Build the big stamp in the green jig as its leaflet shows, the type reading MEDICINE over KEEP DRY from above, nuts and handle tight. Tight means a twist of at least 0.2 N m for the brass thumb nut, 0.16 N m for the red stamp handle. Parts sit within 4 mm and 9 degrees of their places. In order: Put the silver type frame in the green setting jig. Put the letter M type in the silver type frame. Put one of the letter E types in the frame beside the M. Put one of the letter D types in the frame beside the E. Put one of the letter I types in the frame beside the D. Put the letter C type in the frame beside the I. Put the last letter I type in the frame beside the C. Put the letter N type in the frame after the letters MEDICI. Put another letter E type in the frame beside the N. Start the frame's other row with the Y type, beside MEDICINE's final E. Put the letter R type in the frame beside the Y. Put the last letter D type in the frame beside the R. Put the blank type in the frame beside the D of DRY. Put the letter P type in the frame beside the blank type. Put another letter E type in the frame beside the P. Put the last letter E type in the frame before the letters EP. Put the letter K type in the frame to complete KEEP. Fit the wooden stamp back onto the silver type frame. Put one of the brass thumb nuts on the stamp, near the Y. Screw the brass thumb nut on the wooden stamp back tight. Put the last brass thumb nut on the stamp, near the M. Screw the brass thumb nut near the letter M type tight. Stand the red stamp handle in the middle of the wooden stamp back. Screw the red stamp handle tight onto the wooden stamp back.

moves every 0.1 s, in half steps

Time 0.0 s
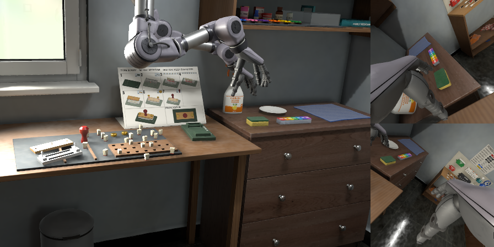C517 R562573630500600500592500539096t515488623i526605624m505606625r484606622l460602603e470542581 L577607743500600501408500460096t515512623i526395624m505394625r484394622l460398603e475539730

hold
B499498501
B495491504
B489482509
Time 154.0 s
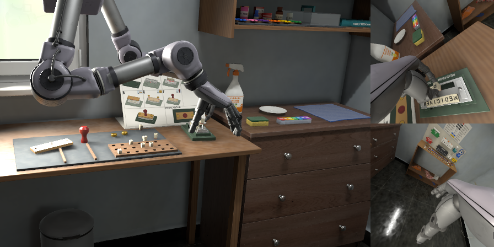C517 R524585525500600500599500514096t515488623i526605624m505606625r484606622l460602603e424555501 L529633719479598494417479449005t514468624i521441625m505455563r488458556l472460551e449558677

hold
L500506500
L500516500
L502522499
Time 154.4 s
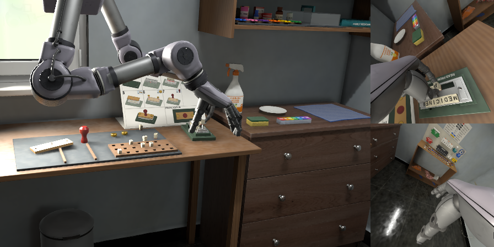C517 R524585525500600500599500514096t515488623i526605624m505606625r484606622l460602603e424555501 L529635719479598495416479449005t516468624i522441626m505455563r488457556l472460551e449558676

L500522500
L500516500
L501508502
L503504501
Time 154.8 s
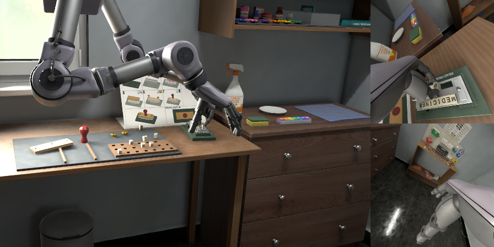C517 R524585525500600500599500514096t515488623i526605624m505606625r484606622l460602603e424555501 L530638719479598495416479449005t516468624i522441626m505455563r488457556l472460551e451557676

L503502501501500494500
L500504500505500485500
L492506498507500474500
L489506498506500472500t501489496
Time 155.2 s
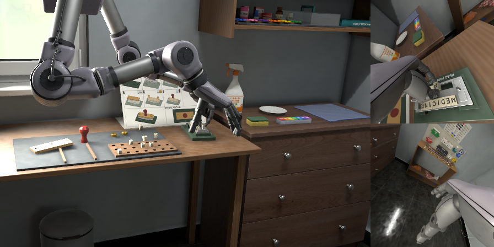C517 R524585525500600500599500514096t515488623i526605624m505606625r484606622l460602603e424555501 L530639719489599498415489449005t516468624i522441625m505455563r488457556l472460551e446560675

L489506502505500478500
L492504505503500486500
L494502506
L497502507
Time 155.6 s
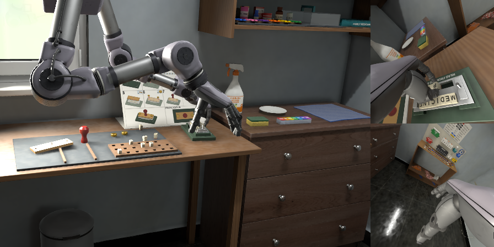C517 R524585525500600500599500514096t515488623i526605624m505606625r484606622l460602603e424555501 L528640720500600500414500449005t515468624i522441626m505455563r488457556l472460551e440562675

hold
hold
hold
Lt501495499i500505498
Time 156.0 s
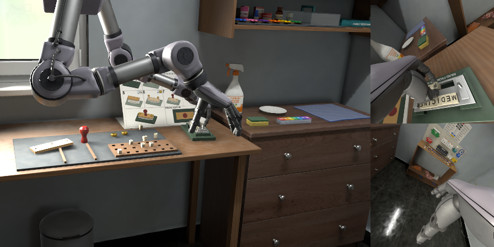C517 R524585525500600500599500514096t515488623i526605624m505606625r484606622l460602603e424555501 L528640720500600500414500449005t515468624i522441625m505455563r488457556l472460551e440561676

L500498500t500501500i500501500
Li500499500
hold
Lt500501500i500499500
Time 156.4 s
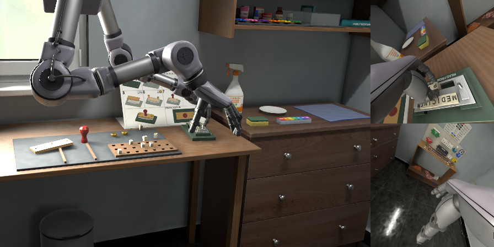C517 R524585525500600500599500514096t515488623i526605624m505606625r484606622l460602603e424555501 L528640720500600500414500449008t515470624i522439626m505455563r488457556l472460551e440561676

Li500499500
Lt500503500i500497500
hold
Li500497500m500501502r500501502l500501502
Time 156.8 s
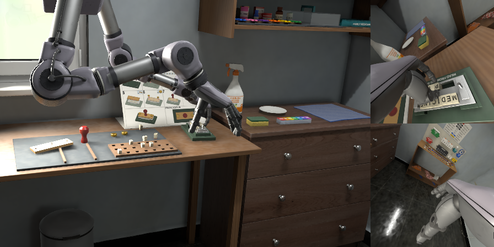C517 R524585525500600500599500514096t515488623i526605624m505606625r484606622l460602603e424555501 L528640720500600500414500449011t515471624i522437626m505455563r488457556l472460551e440561676

Lt500502500i500498500
Lt500502500
hold
L499492498
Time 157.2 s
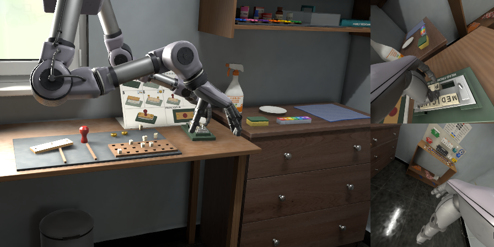C517 R525585525500600500599500514096t515488623i526605624m505606625r484606622l460602603e424555501 L529640721500600500414500449012t515472623i522435626m505456565r488458558l472460553e440561676

L497480499t500503501
L487474494500512500500t500501501m500500502r500500501l500500501
L470476484500534500500t500499501i500499500m500500505r500501504l500501503
L455484472500552500500m500500506r500501505l500501504
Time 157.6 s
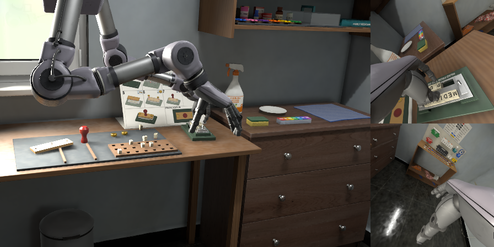C517 R525585525500600500599500514096t515488623i526605624m505606625r484606622l460602603e424555501 L525635719500600500409500459014t515474624i522434626m505456567r488459559l473461554e433563677

L448490467500562500500t500499500m500500506r500501505l500501504
L445494467497564499500m500500504r500501504l500501503
L446496469497564499500m500500503r500501503l500501502
L443498468498566501500
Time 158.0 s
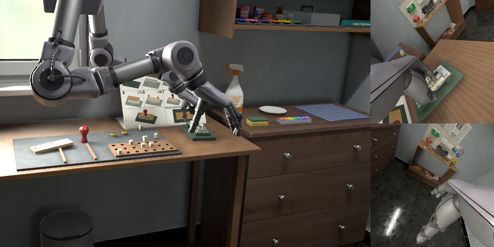C517 R524585525500600500599500514096t515488623i526605624m505606625r484606622l460602603e424555501 L514633712500600501400500505013t515473625i522434626m505456573r489460565l473462559e418561684

L444498465498566501500r500500501
L444500465497566499500
L443504468497566499500
L444506470498566501500
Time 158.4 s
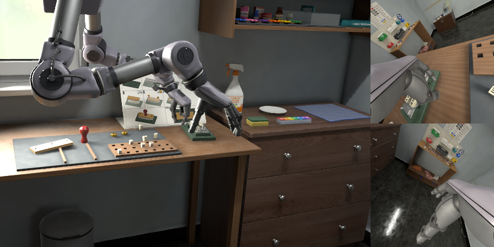C517 R524585525500600500599500514096t515488623i526605624m505606625r484606622l460602603e424555501 L501634704500600501414500552013t515473624i522434626m505456574r489460566l473462559e411558691

L445506467498566501500
L444508465498566501500
L443510468498566501500
L446510469497564502500
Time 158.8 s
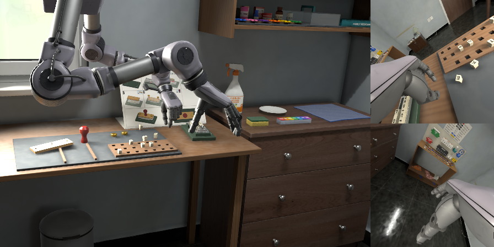C517 R524585525500600500599500514096t515488623i526605624m505606625r484606622l460602603e424555501 L489635696501600501450500586013t515473624i522434626m505456574r489460566l473462559e409557693

L447512470499562503500
L455512472499552503500
L465510480498538501500
L481506489498524501500
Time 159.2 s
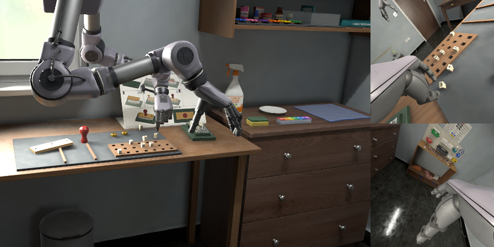C517 R524585525500600500599500514096t515488623i526605624m505606625r484606622l460602603e424555501 L479637691501600500486500599013t515473624i522434626m505456574r489460566l473462559e409559690

hold
hold
hold
L498512494
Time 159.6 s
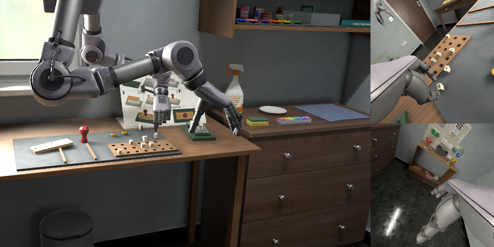C517 R524585525500600500599500514096t515488623i526605624m505606625r484606622l460602603e424555501 L478638690500600500490500600013t515473624i522434626m505456574r489460566l473462559e410559689

L500524488501502502500
L501530490
L502528496
L500518500
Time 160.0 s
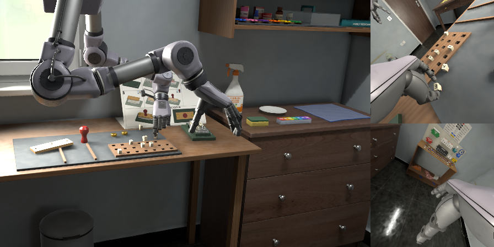C517 R525585525500600500599500514096t515488623i526605624m505606625r484606622l460602603e424555501 L478644688499600500491500600013t515473624i522434626m505456574r489460566l473462559e413561686

hold
hold
hold
Lt500498500i500502500
Lt500495500i499506500
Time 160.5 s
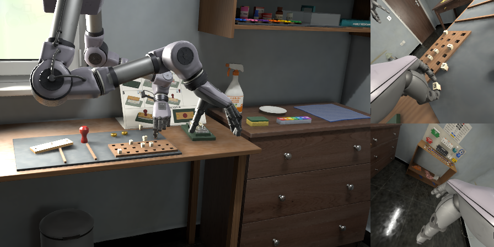C517 R524585525500600500599500514096t515488623i526605624m505606625r484606622l460602603e424555501 L478644688499600500491500600011t515472624i522435626m505456574r489460566l473462559e414561685

Lt500495500
Lt500495500i499506500
Lt500498500
Lt501496499i500505498
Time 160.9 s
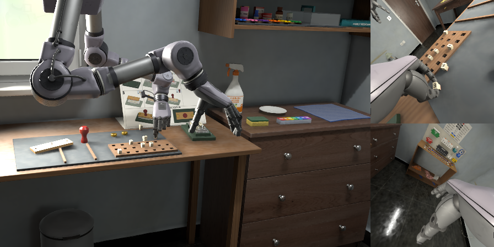C517 R524585525500600500599500514096t515488623i526605624m505606625r484606622l460602603e424555501 L478644688500600500491500600006t515469625i522439626m505456574r489460566l473462559e414561685

Lt501491497i499509496m500500497r500500498l500500498
Lt501488496i499511495r500500497
L500498500m500500497r500500497l500500497
L501484502500498500500t502488497m500500497r500500497
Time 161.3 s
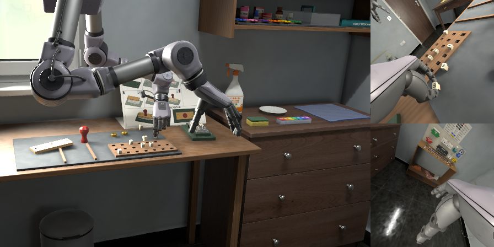C517 R524585525500600500599500514096t515488623i526605624m505606625r484606622l460602603e424555501 L478644688499600500491500600004t513467624i522440625m505456571r489460563l473462556e414561685

L508472504502490499500t503489497i499511497m500500497r500500497l500500498
L529470515503468498500m500500497r500500497l500500498
L548476526504446499500
L561478532507434500500m500500497r500499497l500499498
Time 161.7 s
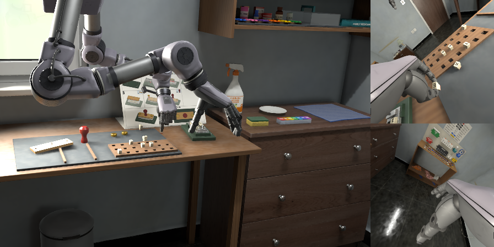C517 R524585525500600500599500514096t515488623i526605624m505606625r484606622l460602603e424555501 L486638693499600503463497593004t514467624i522440626m505456567r489460559l473462554e410559689

L564478532508428502500
L564480532508426502500
L568482534508426502500t503489497m500499497r500499498l500499498
L570484533508428502500
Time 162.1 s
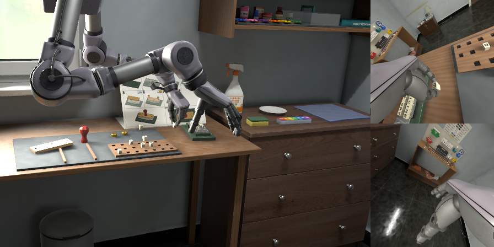C517 R524585525500600500599500514096t515488623i526605624m505606625r484606622l460602603e424555501 L500634700494600507420491559005t514467624i522440626m505455564r488459557l473461552e412560688

L567486533508428504500
L567490533506426506500
L568492534506426506500
L568494534507426507500
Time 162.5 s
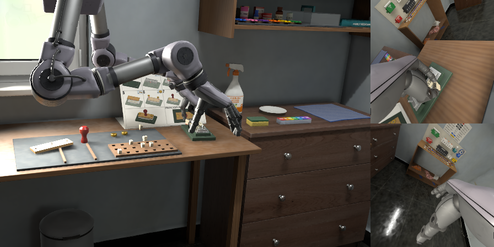C517 R524585525500600500599500514096t515488623i526605624m505606625r484606622l460602603e424555501 L514631708485599504401485508005t514467624i522440626m505455563r488458556l472461551e422562681

L568496534505426508500
L565502534503430508500
L560508533503436508500
L547510524502450506500
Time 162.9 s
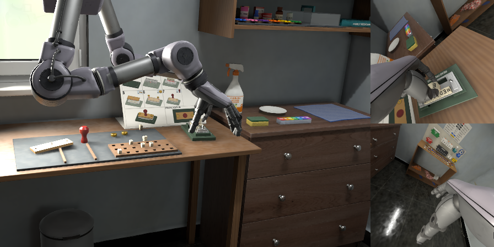C517 R525585525500600500599500514096t515488623i526605624m505606625r484606622l460602603e424555501 L527632715479598496411479459005t514467624i522440626m505455563r488458556l472461551e442561676

L532510515502466503500
L514506507504482502500
L506502501
hold
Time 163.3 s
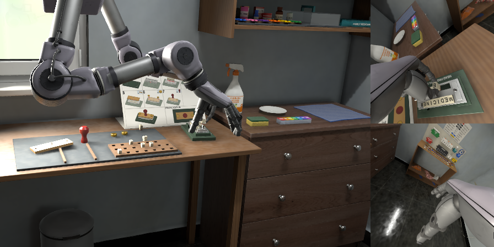C517 R524585525500600500599500514096t515488623i526605624m505606625r484606622l460602603e424555501 L530633716478597495417479449005t514467624i522440626m505455563r488458556l472461551e449559675

hold
L499512498
L499522498
L500522500
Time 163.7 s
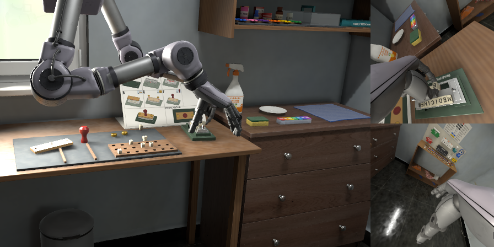C517 R524585525500600500599500514096t515488623i526605624m505606625r484606622l460602603e424555501 L530636716478597495417479449005t514467624i522440626m505455563r488458556l472461551e450558674

L500520500
L500512500
L501506502
L504502502499500496500
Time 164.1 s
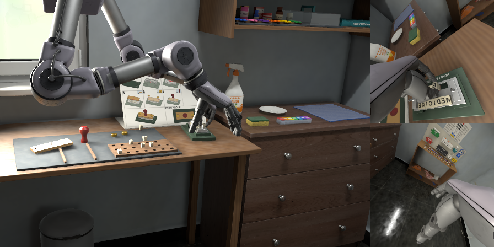C517 R524585525500600500599500514096t515488623i526605624m505606625r484606622l460602603e424555501 L531638716479598495416479449005t514467624i522440626m505455563r488458556l472461551e452558674

L503502501502500492500
L496504501506500480500
L489506498507500471500
L486508500507500474500
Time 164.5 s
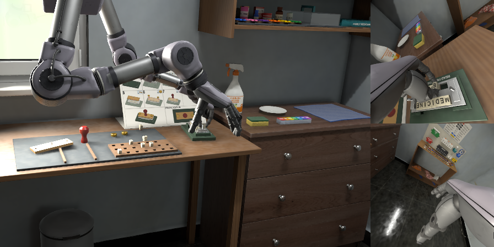C517 R524585525500600500599500514096t515488623i526605624m505606625r484606622l460602603e424555501 L530639716494600499414494449005t514467624i522440626m505455563r488458556l472461551e444561673

L491506504505500482500
L494504506502500492500
L496502505
hold
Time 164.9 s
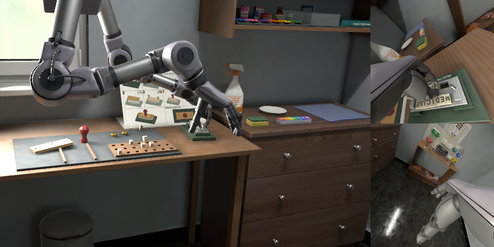C517 R525585525500600500599500514096t515488623i526605624m505606625r484606622l460602603e424555501 L529640717500600500414500449005t515468624i522440626m505455563r488458556l472461551e440562673

L499500503
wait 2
L498500501t502492498i499509497r500499500l500499500
Lt501497499i500503499
Lt500501500i500499500r500501500l500501500
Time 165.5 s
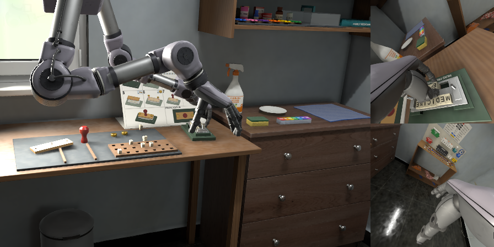C517 R525585525500600500599500514096t515488623i526605624m505606625r484606622l460602603e424555501 L529640717500600500414500449006t515468624i522440626m505455563r488457556l472460551e440562673

Lr500501500l500501500
Lt500501500i500499500
Lt500501500
Lt499503500i500497500
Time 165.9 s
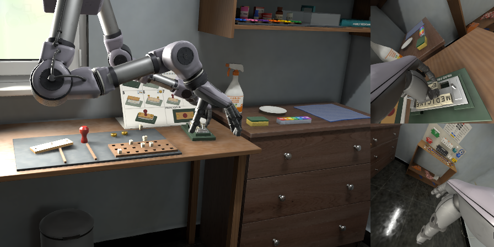C517 R525585525500600500599500514096t515488623i526605624m505606625r484606622l460602603e424555501 L529640717500600500414500449008t515469624i522438626m505455563r488458556l473461551e440562673

Lt500506500i501494499m500501503r500501503l500501502
Lt499507500i500496499m500501506r500501505l500501505
Lt500507500i500498500r500502506
L499500498m500500506r500501506l500501505
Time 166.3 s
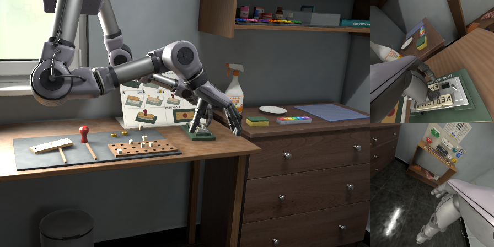C517 R525585525500600500599500514096t515488623i526605624m505606625r484606622l460602603e424555501 L529640718500600500414500449012t515472624i522433625m505456568r489460561l473462555e440562674

Lt500506501m500500506r500500505
L497498499t499506501l500500503
L496486498t499507501
L492476498500496500500t499506501m500500501
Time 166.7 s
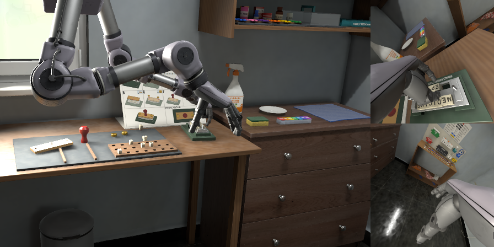C517 R525585525500600500599500514096t515488623i526605624m505606625r484606622l460602603e424555501 L529639718500600500414500449014t515474624i522433626m505456573r489460565l473463559e439562674

L467476498500478500500
L441476498500458500500t500497500
L421484497500444500500t500495500
L415490498500438500500
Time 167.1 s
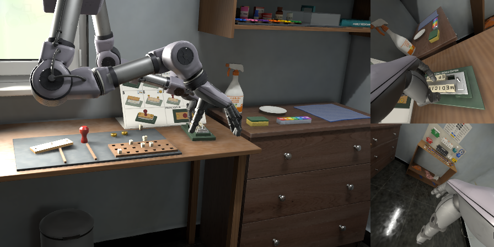C517 R524585525500600500599500514096t515488623i526605624m505606625r484606622l460602603e424555501 L518634717500600500432500427016t515476625i522433626m505456574r489460566l473462560e427565671

L412496498500436500500t500497500
L410498497500434500500
L410500497500434500500
L410502497500434500500
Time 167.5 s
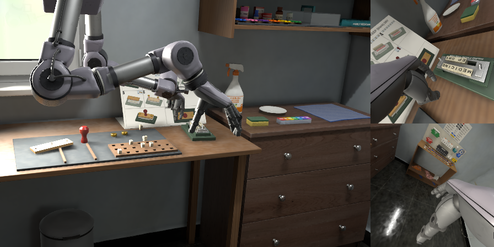C517 R524585525500600500599500514096t515488623i526605624m505606625r484606622l460602603e424555501 L498633716501600500474500403013t515473625i522433626m505456574r489460566l473462560e416566666

L411506499501434502500
L412508498499436503500
L411510496498436501500
L410512497500434500500
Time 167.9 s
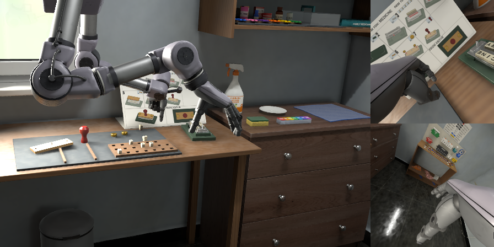C517 R525585525500600500599500514096t515488623i526605624m505606625r484606622l460602603e424555501 L478634715501600499523499403013t515473625i522433626m505456574r489460566l473462560e408566664

L415516498501438502500
L421516497499442503500
L437512498499454503500
L460508500499470503500
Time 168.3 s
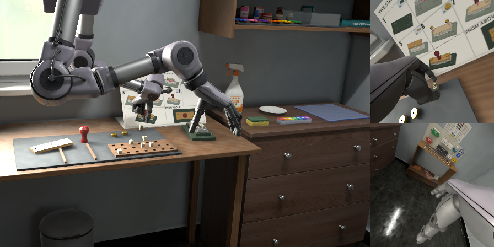C517 R524585525500600500599500514096t515488623i526605624m505606625r484606622l460602603e424555501 L461637715500600500560500420013t515473625i522433626m505456574r489460566l473462560e404565666

L480506499498484501500
hold
hold
hold
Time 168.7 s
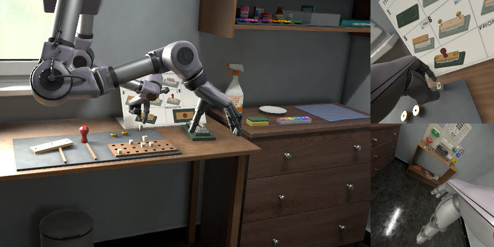C517 R524585525500600500599500514096t515488623i526605624m505606625r484606622l460602603e424555501 L459638715500600500566500425013t515473625i522433626m505456574r489460566l473462560e403565667

L494512509
L490524514
L492528510
L499528503502502499500
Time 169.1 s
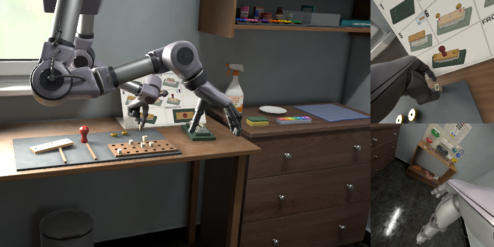C517 R524585525500600500599500514096t515488623i526605624m505606625r484606622l460602603e424555501 L457643717500600500565500424013t515473625i522433626m505456574r489460566l473462560e404564668

L500518500
L500506500500500500500
hold
hold
Lt500498500i500503500
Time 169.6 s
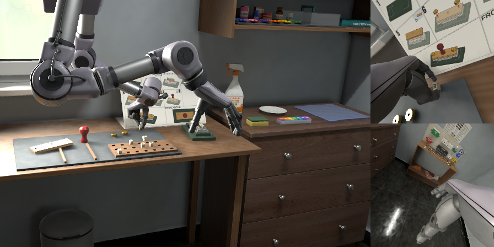C517 R524585525500600500599500514096t515488623i526605624m505606625r484606622l460602603e424555501 L458644717500600500565500424013t515473625i522433626m505456574r489460566l473462560e405565667

Lt500495500i499506500
Lt500495500
Lt500495500i499506500
Lt500495500i499506500
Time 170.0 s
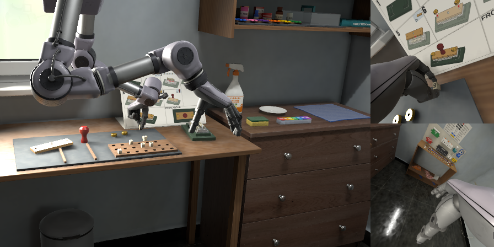C517 R524585525500600500599500514096t515488623i526605624m505606625r484606622l460602603e424555501 L458644717500600500565500424006t515469625i522439626m505456574r489460566l473462560e405565667

Lt501496498i500505498
Lt501492497i499508496m500500498r500500498l500500498
Lt502488496i499511495m500500497r500500497
L500498500m500500497l500500497
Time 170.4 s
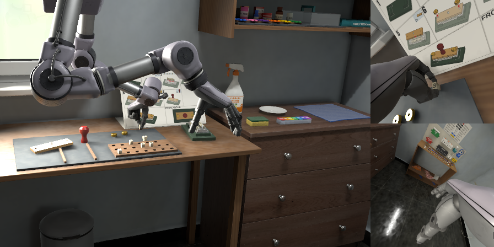C517 R524585525500600500599500514096t515488623i526605624m505606625r484606622l460602603e424555501 L458644717500600500565500424005t514468624i522440625m505456573r489460564l473462558e405565667

L502486499500502500500m500500497r500500497
L509476499500506500500m500500497r500500497l500500498
L536472500497524499500m500500497l500500498
L565470498494544499500m500500497r500499497l500500498
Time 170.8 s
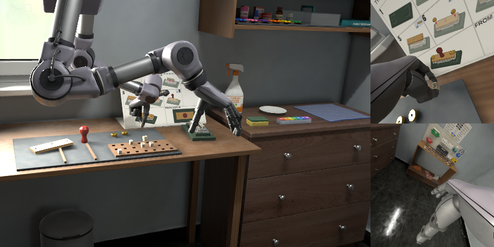C517 R524585525500600500599500514096t515488623i526605624m505606625r484606622l460602603e424555501 L459641717500600500562500421004t514468624i522441625m505456569r489460561l473462556e404565667

L586472496492558498500
L592476495492562498500m500500497r500499497l500499498
L592480497493562500500
L593482496493562500500m500500497r500499498l500499498
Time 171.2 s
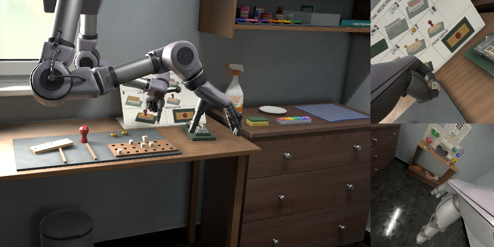C517 R524585525500600500599500514096t515488623i526605624m505606625r484606622l460602603e424555501 L480635716498600493518494402004t514468624i522441625m505456565r488459557l473461553e410565667

L595484495491564501500
L595486495491564501500
L595488495492564503500m500499499r500499500l500499499
L595492495493564504500
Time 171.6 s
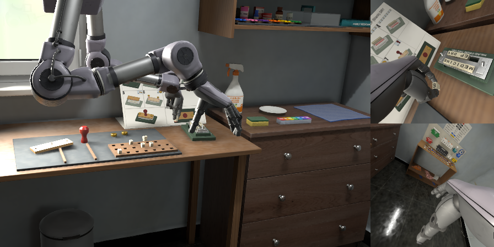C517 R524585525500600500599500514096t515488623i526605624m505606625r484606622l460602603e424555501 L500631715492599489470487405005t514468624i522441625m505456563r488458556l472461552e421566669

L597494494493564504500
L592496495493562504500
L589504494496562505500
L583510496496556505500
